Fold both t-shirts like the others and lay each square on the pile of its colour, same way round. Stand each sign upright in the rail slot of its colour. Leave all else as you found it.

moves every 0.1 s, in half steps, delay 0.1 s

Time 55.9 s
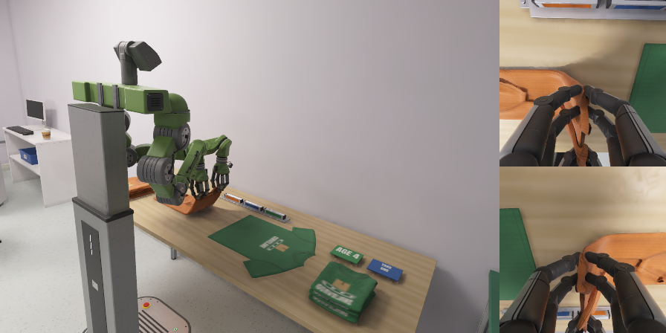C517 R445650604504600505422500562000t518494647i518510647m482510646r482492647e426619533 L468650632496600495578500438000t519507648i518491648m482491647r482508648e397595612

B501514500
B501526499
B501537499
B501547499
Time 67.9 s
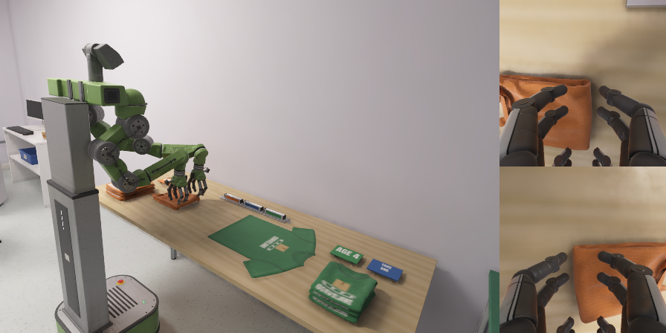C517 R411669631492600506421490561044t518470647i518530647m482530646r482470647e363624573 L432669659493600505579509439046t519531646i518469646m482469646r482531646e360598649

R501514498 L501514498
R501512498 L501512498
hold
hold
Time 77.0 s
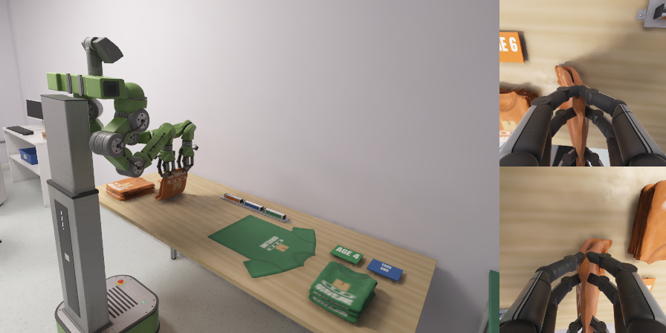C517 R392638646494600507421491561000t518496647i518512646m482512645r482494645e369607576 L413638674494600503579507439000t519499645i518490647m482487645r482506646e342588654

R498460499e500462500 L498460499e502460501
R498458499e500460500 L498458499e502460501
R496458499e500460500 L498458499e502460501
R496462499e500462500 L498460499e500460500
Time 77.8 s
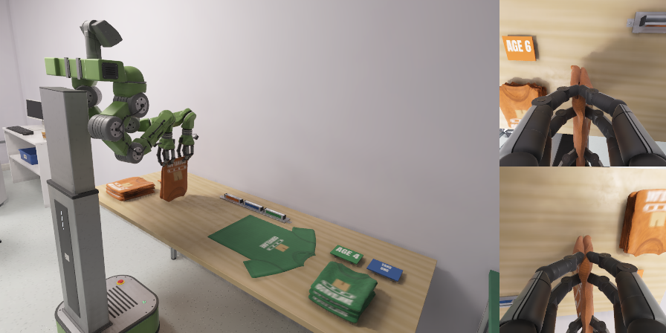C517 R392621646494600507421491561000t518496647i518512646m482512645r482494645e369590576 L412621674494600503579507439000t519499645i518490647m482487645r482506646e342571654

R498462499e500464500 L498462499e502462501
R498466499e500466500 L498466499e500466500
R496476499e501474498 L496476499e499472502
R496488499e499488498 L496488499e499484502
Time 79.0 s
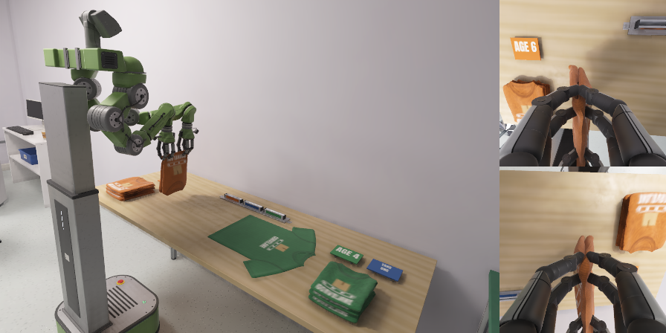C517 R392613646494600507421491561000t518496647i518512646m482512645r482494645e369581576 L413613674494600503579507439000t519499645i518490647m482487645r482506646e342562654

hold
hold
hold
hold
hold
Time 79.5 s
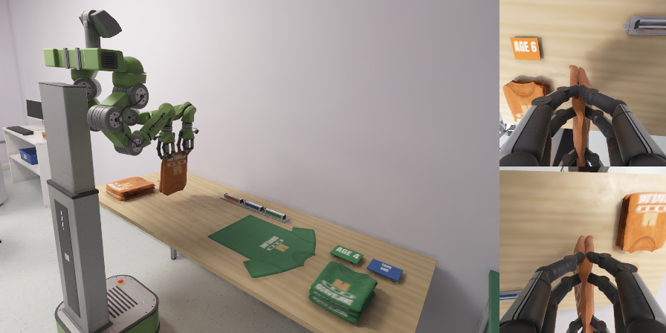C517 R392613646494600507421491561000t518496647i518512646m482512645r482494645e369581576 L413613674494600503579507439000t519499645i518490647m482487645r482506646e342562654

hold
B498501500
B490505500
B478511500
B465516500
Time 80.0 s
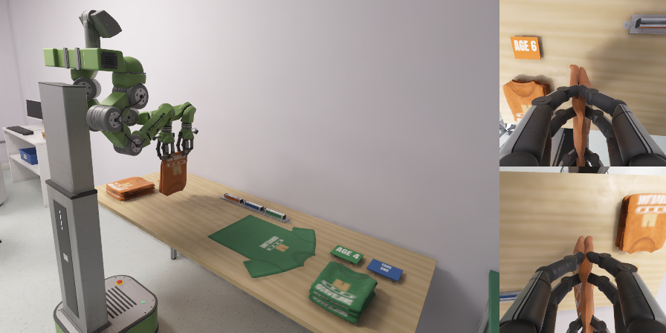C517 R390614645493600507421491561000t518496647i518512646m482512645r482494645e367581575 L411614673493600503579507439000t519499645i518490647m482487645r482506646e340562654

B455521500
B448525501
B444527501
B443527500
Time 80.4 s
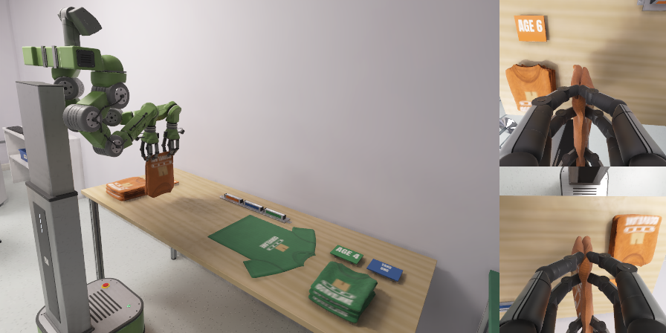C517 R369613635494600507421491561000t518496647i518512646m482512645r482494645e350581566 L390613663494600503579507439000t519499645i518490647m482487645r482506646e322562645

B445526500
B450523500
B458519501
B468515500
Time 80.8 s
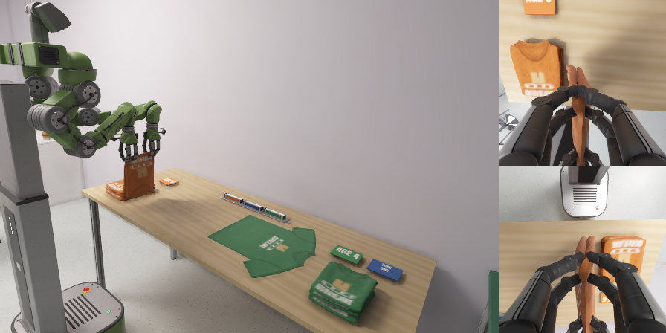C517 R347613624494600507421491561000t518496647i518512646m482512645r482494645e327581555 L368613652494600503579507439000t519499645i518490647m482487645r482506646e300562633

B480510500
hold
hold
hold
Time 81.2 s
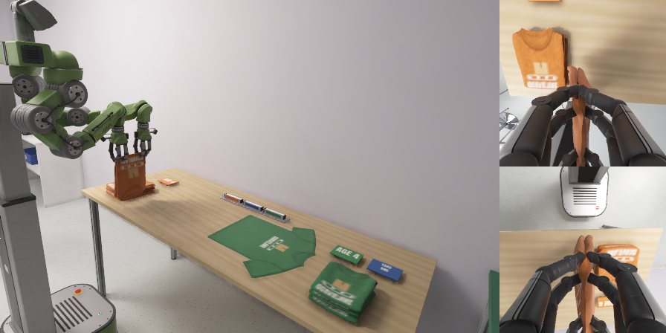C517 R339613620495600507421491561000t518496647i518512646m482512645r482494645e318581550 L360613648494600503579506439000t519499645i518490647m482487645r482506646e291562629

hold
hold
hold
hold
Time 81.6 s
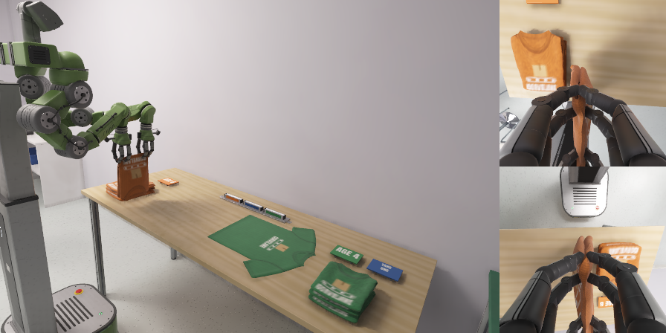C517 R341614621494600507421491561000t518496647i518512646m482512645r482494645e318581550 L362614649493600503579507439000t519499645i518490647m482487645r482506646e291562629

hold
hold
hold
hold
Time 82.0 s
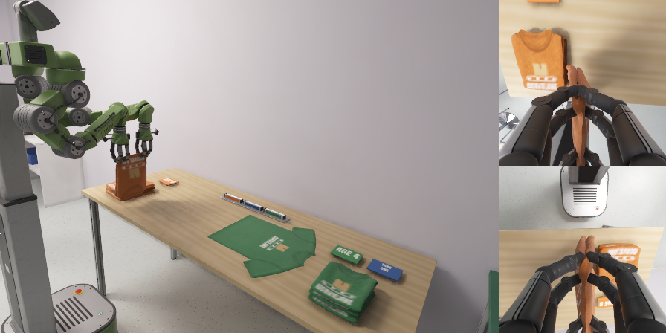C517 R340613620494600507421491561000t518496647i518512646m482512645r482494645e318581550 L361613648494600503579507439000t519499645i518490647m482487645r482506646e291562629

hold
hold
hold
hold
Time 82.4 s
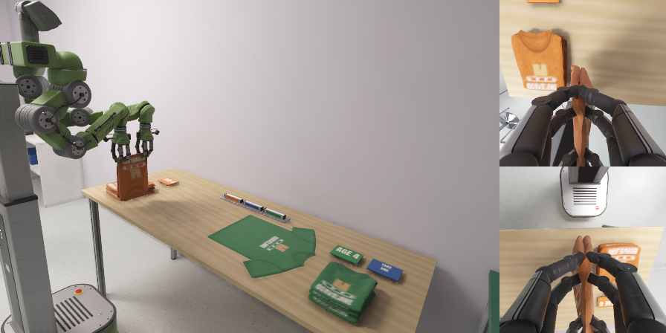C517 R341613620494600507421491561000t518496647i518512646m482512645r482494645e318581550 L361613648494600503579507439000t519499645i518490647m482487645r482506646e291562629

hold
hold
hold
hold
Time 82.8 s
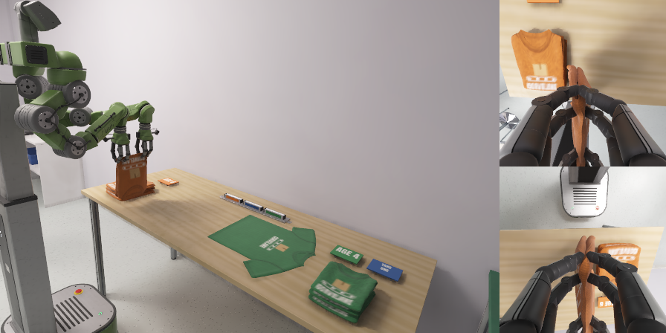C517 R340613620494600507421491561000t518496647i518512646m482512645r482494645e318581550 L361613648494600503579507439000t519499645i518490647m482487645r482506646e291562629

hold
hold
hold
hold
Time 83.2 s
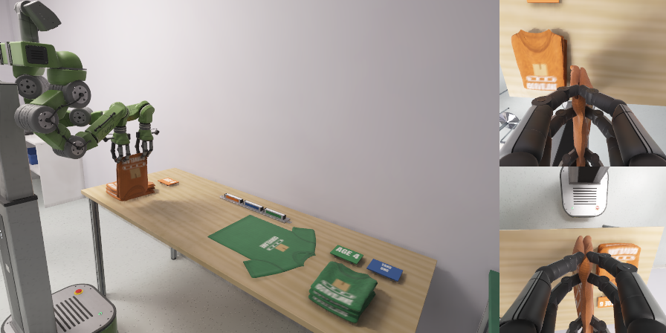C517 R340613620494600507421491561000t518496647i518512646m482512645r482494645e318581550 L361613648494600503579507439000t519499645i518490647m482487645r482506646e291562629

hold
hold
hold
hold
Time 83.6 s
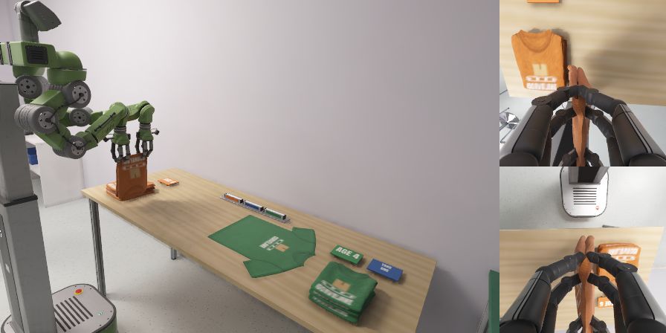C517 R341613620494600507421491561000t518496647i518512646m482512645r482494645e318581550 L361613648494600503579507439000t519499645i518490647m482487645r482506646e291562629

hold
hold
hold
hold
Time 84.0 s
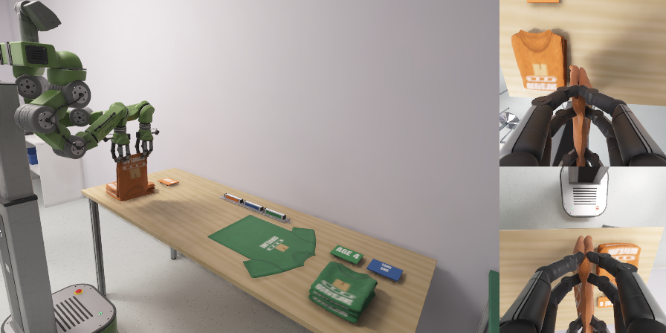C517 R340613620494600507421491561000t518496647i518512646m482512645r482494645e318581550 L361613648494600503579507439000t519499645i518490647m482487645r482506646e291562629

hold
hold
R506498502499494498500 L500498506499494498500
R515498505497488495500 L502498515499488496500
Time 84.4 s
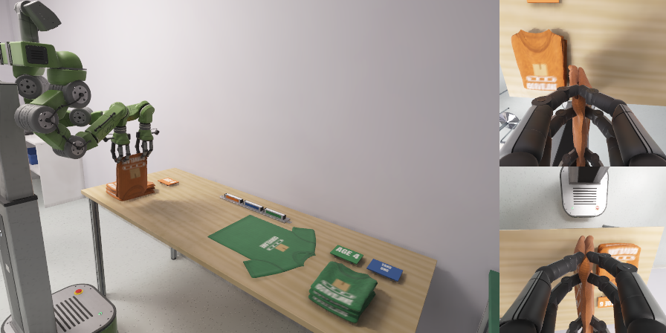C517 R341613620494600507421491560000t518496647i518512646m482512645r482494645e318581550 L361613648494600503579507439000t519499645i518490647m482487645r482506646e291562629

R520498510498484493500 L503498524498484493500
R523498513497482491500e508498521 L503498526498480491500
R525498516497480491500e511502526 L502498528498480491500e498508508
R524496518497478491500 L502498530498478491500e495510515
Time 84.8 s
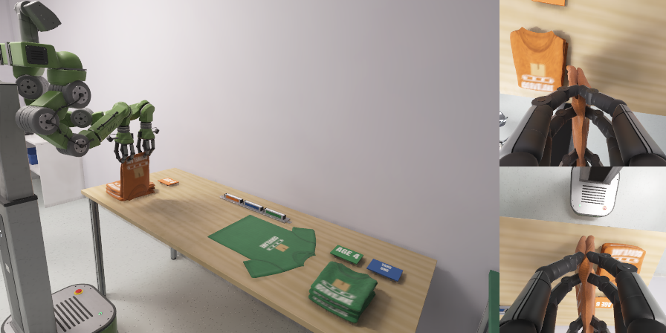C517 R346613623498600504414497550000t518496647i518512646m482512645r482494645e319580554 L363613653499600501586502450000t519499645i518490647m482487645r482506646e291563631

R523494521497476491500 L501494532497476491500
R524494524497476489500 L498496535497474491500
R526496526495474488500 L497494537497474489500
R526494531495472488500 L496496541497472489500
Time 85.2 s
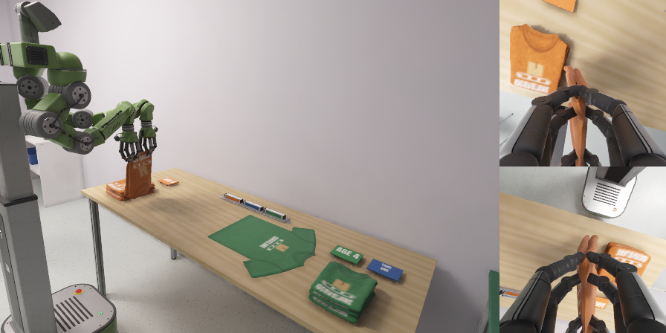C517 R352613627505600501406504535000t518496647i518512646m482512645r482494645e322578559 L364613660505600499594495466000t519499645i518490647m482487645r482506646e290565634

R528494533495472488500 L494494542497472489500
R527494537498472487500 L493494544497472489500
R528492540498470487500 L491494545497470489500
R527490541498468487500 L491492545500468487500
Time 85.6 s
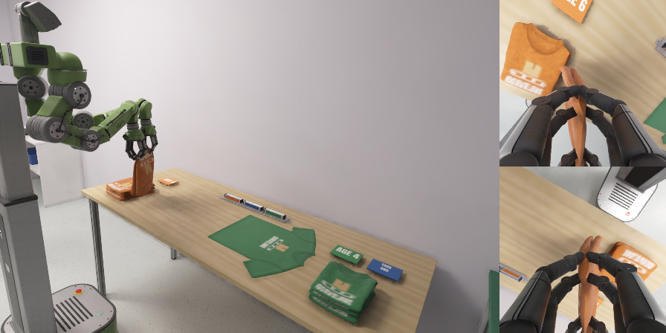C517 R358612635513599499402513514000t519496647i518512646m482512645r482494646e324577567 L363612670514599498598486486000t519499645i518490647m482487645r482506646e287568638

R526488547500468485500 L488488549501468488500
R522484552502468486500 L483484551502468486500
R518478560504468487500 L479480556502468486500
R516476565504466487500 L476476560504468487500
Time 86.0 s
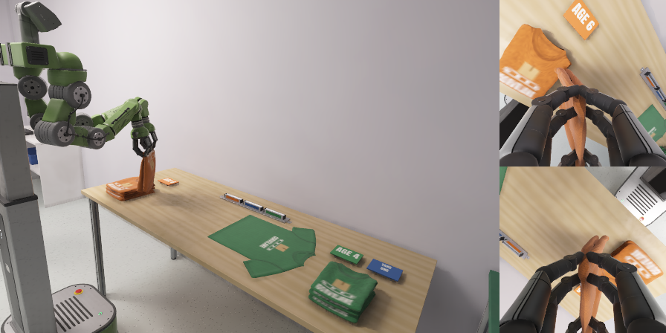C517 R364609646522597502403522491000t519496647i518512646m482512645r482493646e327576575 L361609681523597503597477509000t519499645i518490647m482487645r482506646e284572641

R513474570505466485500 L471476562503466488500
R510476572506468485500 L470476560503466488500
R506480571506468487500 L470480558503468488500
R503484568506468487500 L470486554503470488500
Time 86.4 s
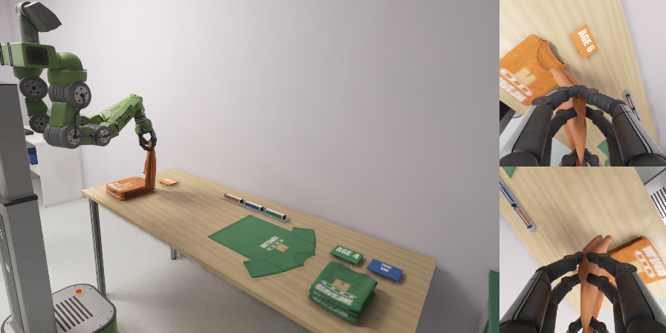C517 R368605661530595511410532469000t519496647i518512646m482512644r482493646e329575585 L356604694530595512589468531000t519499645i518490647m482487645r482506646e280574644

R502492563505470489500 L471492548505472489500
R501496559507472490500 L472496544505474491500
R498498556509476492500 L473498542507476492500
R496500555509478492500 L474500538506478493500
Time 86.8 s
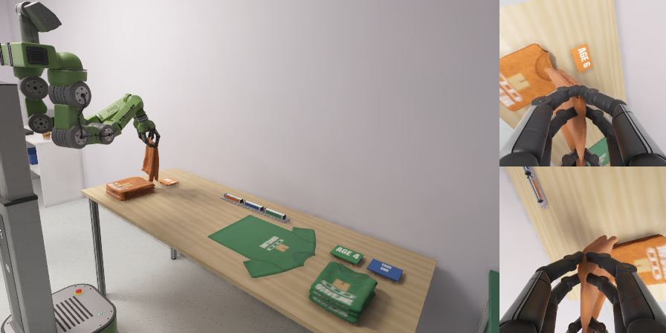C517 R368603675534592520421539452000t519496647i518512646m482511644r482493646e330575593 L350603705534592521579460547000t519499645i518490647m482487645r482506646e276577645

R495500553508478494500 L475500536506478493500
R495502551508480494500 L477500537506480493500
R494502548508480494500 L475502534506480493500
R491502545508480494500 L476504531506482495500
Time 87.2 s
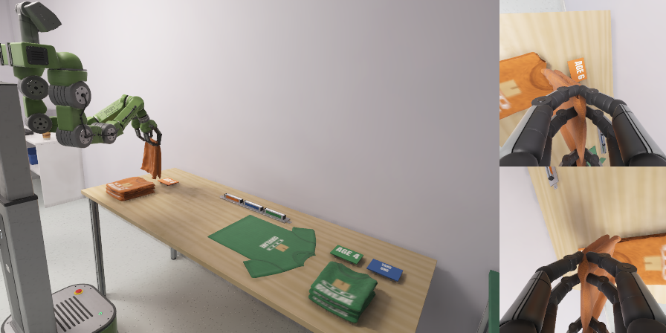C517 R368604687534589529431545443000t519496647i518512646m482511644r482493646e330575598 L345603714535589530569454557000t519499645i518490647m482487645r482506646e273579646

R489502543506482493500 L477502529506482495500
R489504538506484493500 L477502527506484495500
R490504535506484495500 L479504523504484495500
R490506533505486497500 L479504521504486495500
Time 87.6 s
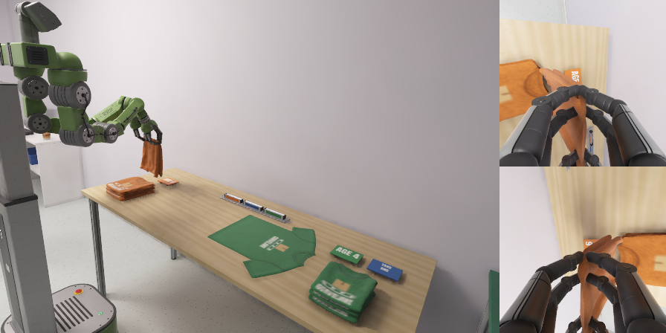C517 R366604697534587536441549436000t519496647i518512646m482511644r482493646e330576602 L340604721534587537559450563000t519499645i518490647m482487645r482506646e271582646

R491506529505488497500 L480504517503488497500
R491504522506488495500 L483504514503488497500
R492500512
R498500501
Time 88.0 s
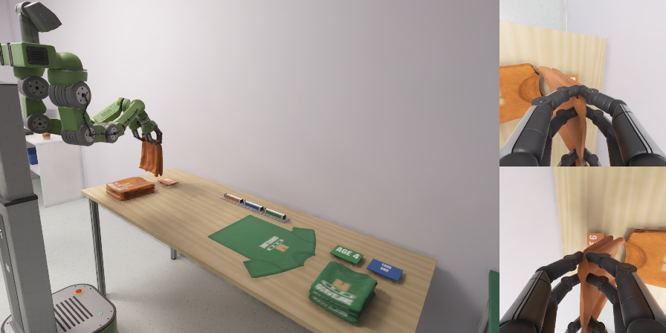C517 R364606703533585541448553433000t519496647i518512646m482511644r482493646e330576605 L336606725533585541552447567000t519499645i518490647m482487645r482506646e269584646

L499496498
hold
hold
hold
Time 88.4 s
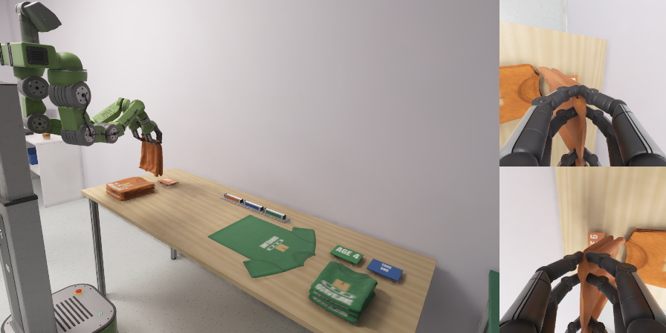C517 R364606703533585542448553433000t519496647i518512646m482511644r482493646e330576605 L336606725532585542552447567000t519499645i518490647m482487645r482506646e269584646

R499498496 L501498496
R502498494
hold
hold
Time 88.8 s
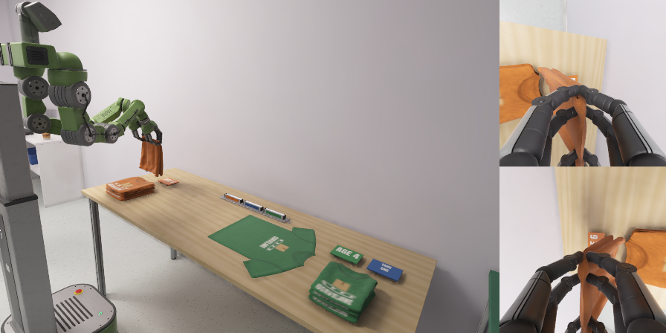C517 R364606703533585542448553433000t519496647i518512646m482511644r482493646e330576605 L336606725532585542552447567000t519499645i518490647m482487645r482506646e269584646

hold
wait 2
R499498498
hold
hold
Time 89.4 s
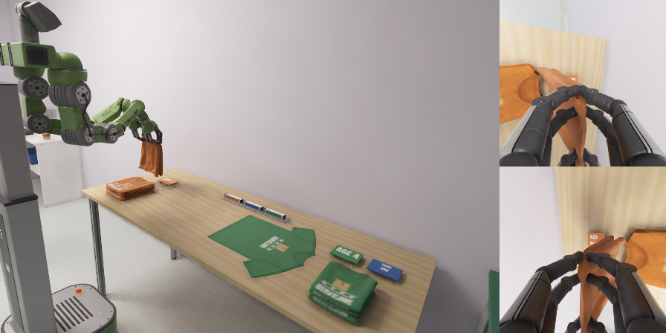C517 R364606703533585542448553433000t519496647i518512646m482511644r482493646e330576605 L336606725532585542552447567000t519499645i518490647m482487645r482506646e269584646

hold
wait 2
R501508498e501492498 L502508501e497492497
R502518501e501496498 L504518501502500499500e495496496
R503522503502500499500e502498501 L502522501e497508497
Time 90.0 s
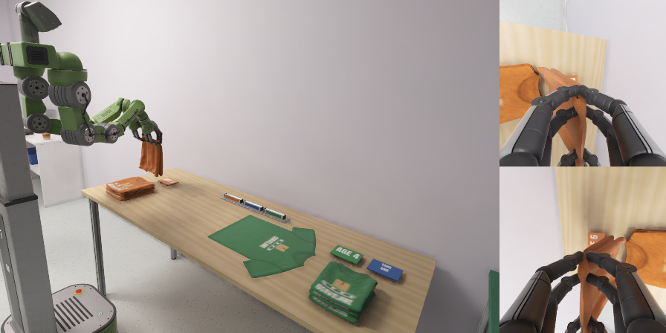C517 R364606703533585542448553433000t519496647i518512646m482511644r482493646e330576604 L337606725532585542552447567000t519499645i518490647m482487645r482506646e269583646

R504524501 L502526501
R504524501502498499500 L503524503502500499500
R502524501503498497500 L502524501503500497500
R502524501505500497500 L501524498
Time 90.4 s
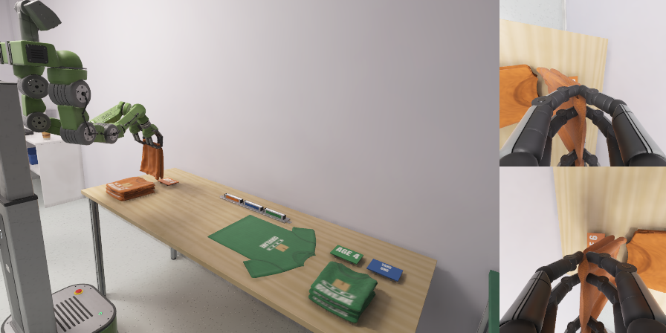C517 R365612704533584542448554433000t519496647i518512646m482511644r482493646e330577604 L337612726533584543552446566000t519499645i518490647m482487645r482506646e268585645

R500524500 L500524500503500497500
R499524498502500499500 L499524498
R499524496503500497500 L499522498503500497500
R497520495 L497520495503498497500
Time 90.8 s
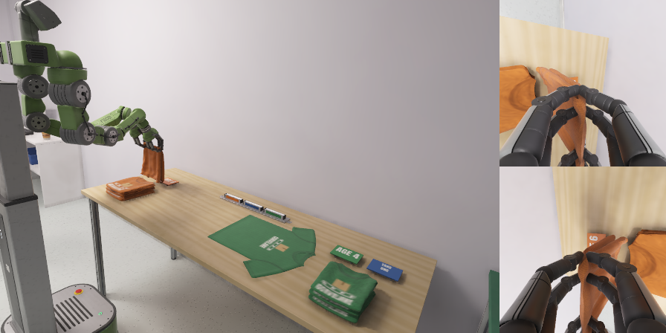C517 R365617705534583544449556435000t519496647i518512646m482511644r482493646e329580602 L338617726535583544551444565000t519499645i518490647m482487645r482506646e266588644

R495518490505500497500 L495518490505498497500
R489514480506498495500 L487514480505500497500
R480514469506498495500 L477514470506500495500
R472510460506500495500 L472510460506500495500
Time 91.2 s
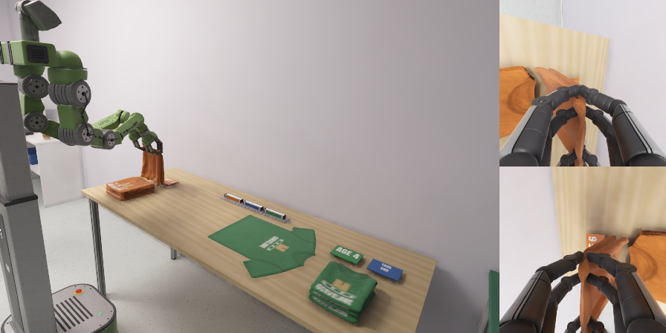C517 R364622703536581547450559436000t519496647i518512646m482511644r482493646e328583599 L337622725536581546549441564000t519499645i518490647m482487645r482506646e264591640

R467512455506500495500 L469512455506500495500
R469514457506500495500 L469514457506500495500
R472516460506500495500 L470516460506500495500
R472516462506500495500 L472516462506500495500
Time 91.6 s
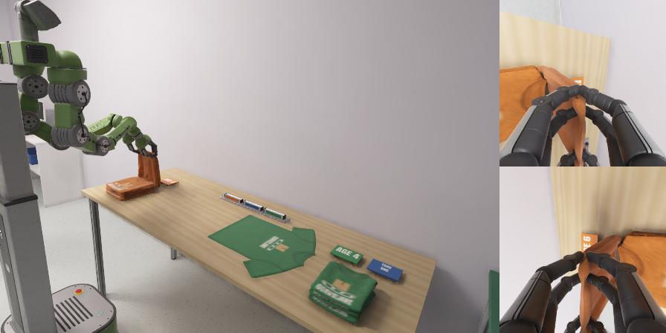C517 R358624695539578550453563439000t519496647i518512646m482511644r482493646e324589588 L330624716539578550547437562000t519499645i518490647m482488645r482506647e255596631

R472518460506500495500 L472518462506500495500
R472520460506500495500 L472520460505500497500
R470520460506500495500 L471520458505500497500
R470520460506500495500 L470520460506500495500
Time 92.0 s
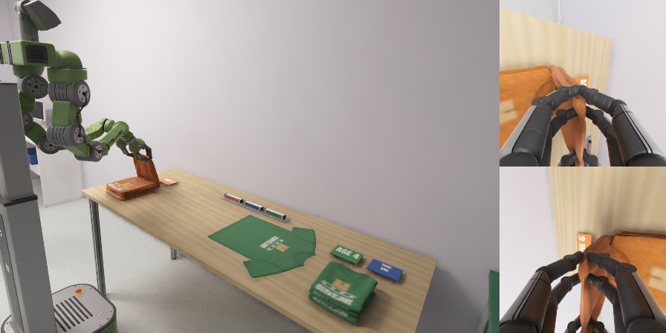C517 R352628687541574553454567441000t519495647i518511646m482511644r482493646e322593578 L325628709541575553546433559000t519499645i518490647m482488645r482506647e247599621

R470522460506500495500 L470522460506500495500
R472524460506500495500 L472524460506500495500
R473526463506500495500 L473524463506500495500m500532482
R475528465506500495500 L475528465506500495500
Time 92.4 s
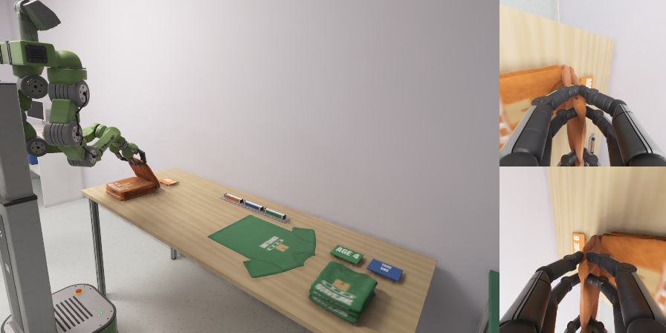C517 R346633679543571556457571444000t519495647i518511646m482511644r482493646e320596567 L319633700543571555544430556000t519499645i518490647m482488645r482506647e237600612

R475530465506500495500 L475530465506500493500
R477532466506500495500 L475530465508500494500
R477532466506500495500 L476532468507500496500
R476532468506498495500 L478532468506500495500
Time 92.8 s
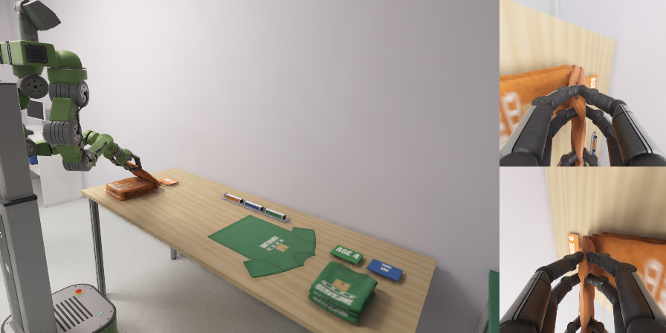C517 R341639672546567559459574447000t519495647i518511646m482511644r482493646e320599559 L313639694546567559541426553000t519499645i518490647m482488645r482506647e229600604

R477532470506498495500 L477532470506500495500
R479532471506500495500 L479532471506500495500
R481530473506500495500 L481530473506500495500
R483530474505500497500 L481530473
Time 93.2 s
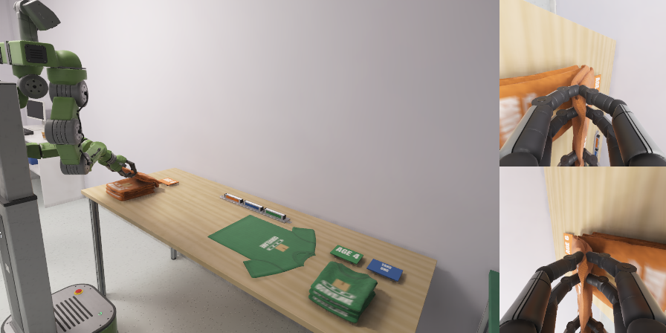C517 R337646666548563561462578450000t519495647i518511646m482511644r482493646e321600552 L309646688548563561539422550000t519499645i518490647m482488645r482506647e221599599

R482528476 L482528476503500497500
R483526478502500499500 L483526478503500497500
R485526479503500497500 L483526478503500497500
R487526480 L485526479
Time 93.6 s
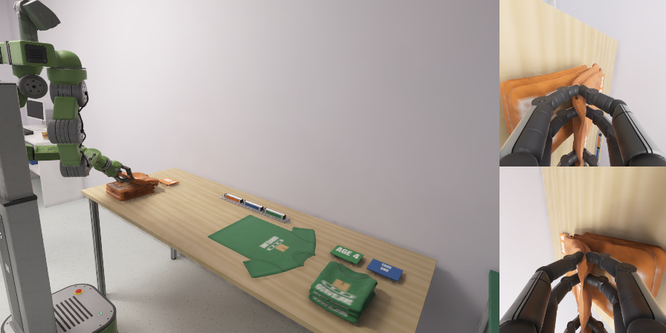C517 R333652661549561563463580452000t519495647i518511646m482510644r482493646e323601549 L305652683549560563537420548000t519499645i518490647m482488645r482506647e216598596

R487524481502498499500 L487526481502500499500
R488522484502498499500 L488522484502500499500
R488522484502500499500 L488520484502500499500
R489518486 L489518486
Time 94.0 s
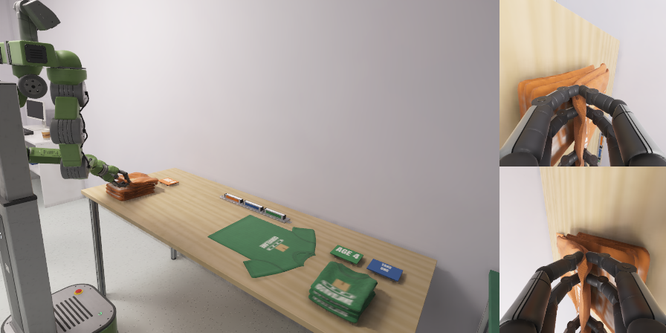C517 R330657657549559564464581454000t519495647i518511646m482510644r482493646e324602546 L302657679550559564536419546000t519499645i518490647m482488645r482506647e213598594

R491518487501500498500 L493516488501500498500r500464475
L496510493
hold
hold
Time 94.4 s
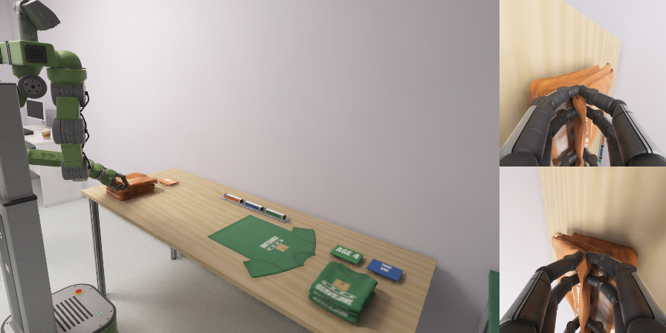C517 R328660655550557565465582454000t519495647i518511646m482510644r482493646e325603546 L301660677551558564535418546000t519499645i518490647m482488645r482506647e211597594

R501500498
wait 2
R500500500 L498500499
L498502501
R500500500
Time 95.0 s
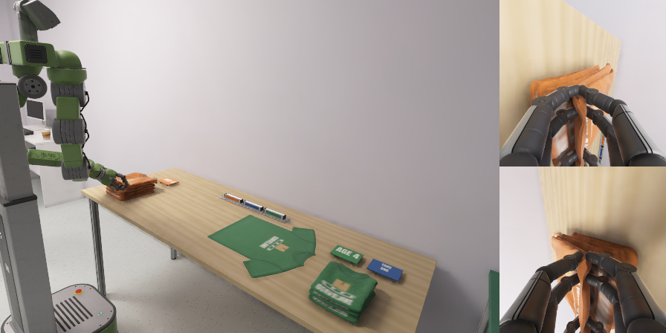C517 R328660655550558565465582454000t519495647i518511646m482510644r482493646e325603546 L301661677550558564535418546000t519499645i518490647m482488645r482506647e211597594

hold
hold
R497504497 L499502496502500501500
R495506494502500499500 L496504493502500499500
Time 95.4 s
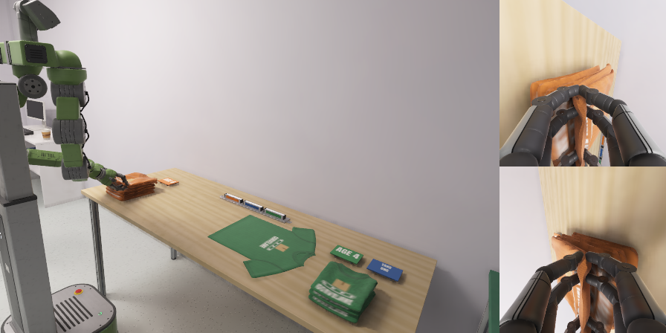C517 R328661655550558565465582454000t519495647i518511646m482510644r482493646e325603546 L301661677550558564535418546000t519499645i518490647m482488645r482506647e211597594

R495508490 L494508492
R493508489 L494508492
R495508490 L494508492502500499500
R496506493501500498500 L494508492
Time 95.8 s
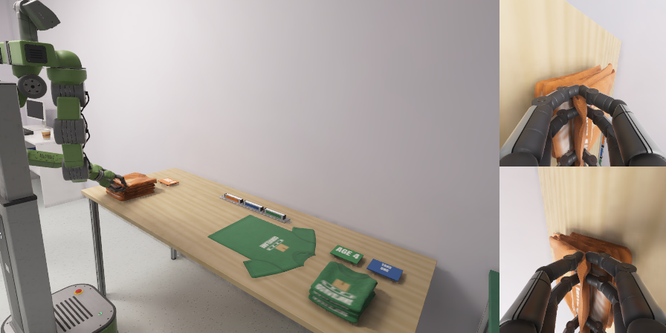C517 R327662654550557565465582455000t519495647i518511646m482510644r482493646e325603546 L300662675551557565535417545000t519499645i518490647m482489644r482507647e210597594

R497504495 L495506494
hold
hold
hold
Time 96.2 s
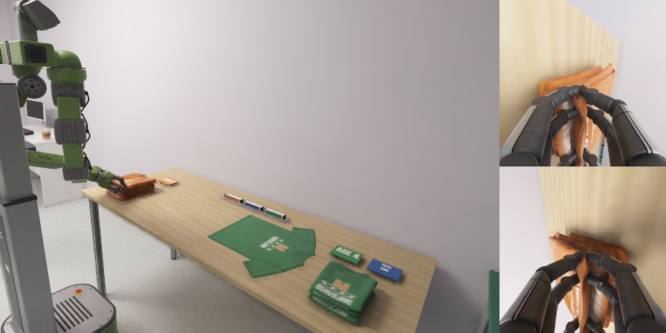C517 R327663653551556565466583456000t519495647i518511646m482510644r482493646e326603546 L299663674551556565534417544000t519499645i518490647m482489644r482507647e208597594

hold
Rt499524485i500467481m500473485r500532479 Lt499480487i500534478m500529484r500466477
R500500500502500501500t499508493i500483491m500487494r500516490 Lt500496495i500518489m500514493r500483489
R500498500t499486499i500507499m500509501r500490499 L500500500t500514500i500493498m500492501r500510498
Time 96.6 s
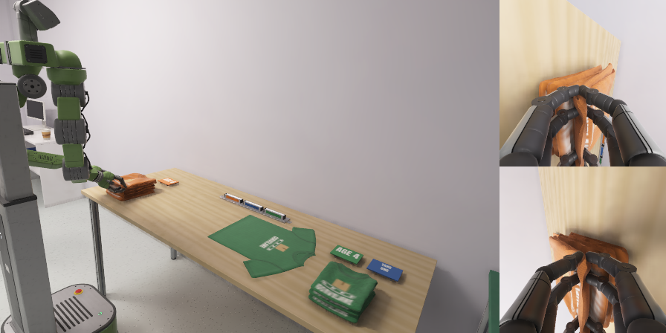C517 R327663653551556565466583456000t519495647i518511646m482510644r482492646e326603546 L299663674551556565534417544000t519500646i518490647m482489645r482507647e208597594

Rt500479500i500519501m500520503r500478500 Lt500526501i500479500m500481502r500523499
Rt500475500i500524502m500522503r500476500 L500498500m500478502r500524500
R501498498501500498500t500484500i500516502m500520502r500482501 L498498499t500518501m500478502
R501502496t500494500i500513501m500518502r500493500 L498504499500498500500i500487501m500481501r500507500
